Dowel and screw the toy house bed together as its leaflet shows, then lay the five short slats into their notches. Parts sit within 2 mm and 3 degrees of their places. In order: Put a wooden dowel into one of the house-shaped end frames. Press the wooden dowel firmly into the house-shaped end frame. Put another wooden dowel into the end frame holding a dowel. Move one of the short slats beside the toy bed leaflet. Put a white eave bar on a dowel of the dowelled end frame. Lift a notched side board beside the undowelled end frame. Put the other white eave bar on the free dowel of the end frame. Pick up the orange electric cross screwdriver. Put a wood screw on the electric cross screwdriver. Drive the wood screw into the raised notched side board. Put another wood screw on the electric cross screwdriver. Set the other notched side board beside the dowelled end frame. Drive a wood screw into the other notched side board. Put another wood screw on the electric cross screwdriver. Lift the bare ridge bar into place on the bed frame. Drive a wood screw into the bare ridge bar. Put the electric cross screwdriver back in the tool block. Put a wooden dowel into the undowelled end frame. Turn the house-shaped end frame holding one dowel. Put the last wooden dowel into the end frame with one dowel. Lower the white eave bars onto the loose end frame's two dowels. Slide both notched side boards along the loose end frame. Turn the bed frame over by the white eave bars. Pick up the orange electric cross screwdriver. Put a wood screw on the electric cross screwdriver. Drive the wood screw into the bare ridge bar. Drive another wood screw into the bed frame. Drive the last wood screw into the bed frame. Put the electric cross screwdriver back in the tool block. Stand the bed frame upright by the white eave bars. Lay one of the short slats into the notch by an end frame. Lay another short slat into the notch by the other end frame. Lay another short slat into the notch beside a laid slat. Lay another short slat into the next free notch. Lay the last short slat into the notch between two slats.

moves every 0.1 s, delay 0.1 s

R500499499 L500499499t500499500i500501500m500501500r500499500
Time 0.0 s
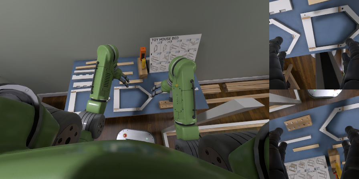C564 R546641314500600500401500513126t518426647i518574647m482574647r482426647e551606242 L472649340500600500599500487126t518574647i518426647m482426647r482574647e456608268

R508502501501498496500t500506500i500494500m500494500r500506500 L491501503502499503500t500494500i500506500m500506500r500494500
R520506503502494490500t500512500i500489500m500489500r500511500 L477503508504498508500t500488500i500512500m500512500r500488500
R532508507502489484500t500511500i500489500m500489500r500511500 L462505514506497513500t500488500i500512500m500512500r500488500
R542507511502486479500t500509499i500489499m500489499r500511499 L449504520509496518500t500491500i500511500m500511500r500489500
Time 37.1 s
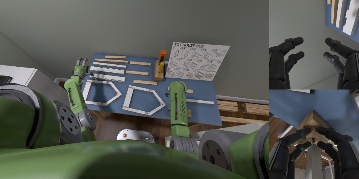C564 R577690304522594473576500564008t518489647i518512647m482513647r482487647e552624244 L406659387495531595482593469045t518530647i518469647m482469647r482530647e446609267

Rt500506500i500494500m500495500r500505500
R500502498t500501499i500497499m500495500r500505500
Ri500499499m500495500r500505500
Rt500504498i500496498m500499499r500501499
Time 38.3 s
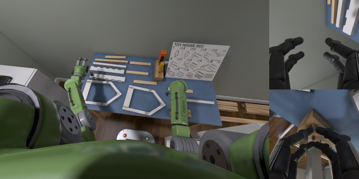C564 R577688303522594473577500564004t518491647i518511647m482507646r482494646e552623244 L406658387495531595482593469045t518530647i518469647m482469647r482530647e446609267

hold
hold
R500485499
R499471500
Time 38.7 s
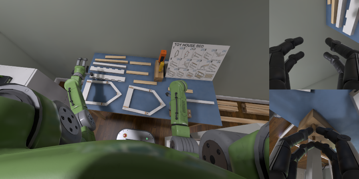C564 R577686303522594473577500564004t518491647i518511647m482507646r482494646e552622244 L406658387495531595482593469045t518530647i518469647m482469647r482530647e446609267

R493462504
R485460510
R475472522499500499500
R467487534t500506498i500491497m500496499r500504499
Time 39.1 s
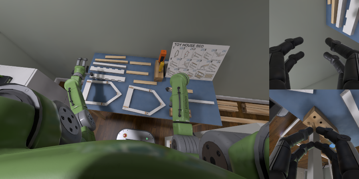C564 R570671309523594474576499565004t518491647i518511647m482507646r482494646e552615249 L406658387495531595482593469045t518530647i518469647m482469647r482530647e446609268

R464499542m500497499
R466506544m500496498r500504498
R468510545i500490497m500495498r500505498
R469513544t500507497i500489496r500506497
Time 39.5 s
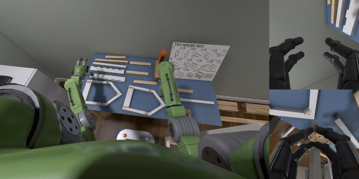C564 R557673325524593472577500564004t518491647i518511647m482507646r482494646e550612263 L406659387495531595482593468045t518530647i518469647m482469647r482530647e446609267

R469515542502500501500
R470517538
R475520527502500502500
R480524516
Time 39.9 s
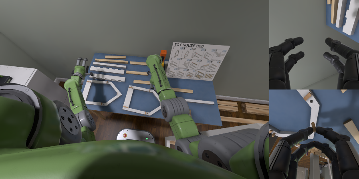C564 R544680342523593472577500564003t518491647i518511647m482507646r482494646e544610283 L406659387495531595482593468045t518530647i518469647m482469647r482530647e446609267

R490526507
R498523501
R501514499
R501504499
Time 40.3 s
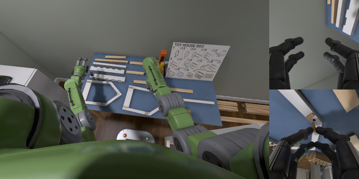C564 R540690345522593472577501564003t518491647i518511647m482507646r482494646e542612289 L406659387495531595482593468045t518530647i518469647m482469647r482530647e447609266

Ri500490496m500496498r500504498
Rt500506498i500492497m500497499r500503499
R501500499501500500500
R502502499r500503499
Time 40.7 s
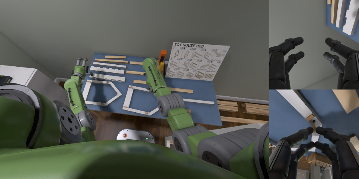C564 R540690345522594473577500564003t518491648i518511648m482507646r482494646e542612289 L406659387495531595482593469045t518530647i518469647m482469647r482530647e446609267

R502503500
R502503500
R501502500
R501502499
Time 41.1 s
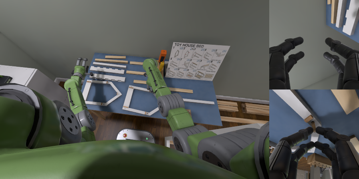C564 R541691346522594474577500564003t518491648i518511648m482507646r482494646e542613289 L406659387495531595482593469045t518530647i518469647m482469647r482530647e446609267

R501502498
R500503497
hold
R500502498
